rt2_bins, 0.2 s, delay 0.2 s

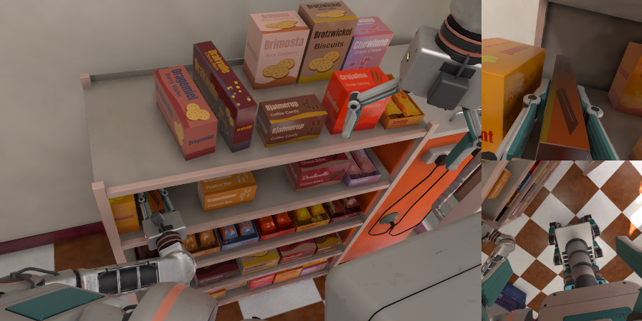R 416 48 595, 0 0 -100, 0 -100 0, 144. L 504 543 108, 74 67 -6, 67 -74 0, 35. Camera -32 196 998, 63 12 -77, 31 -94 11

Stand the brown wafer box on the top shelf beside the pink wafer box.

0 128 128 128 128 128 128 0 118 119 137 135 117 128 197
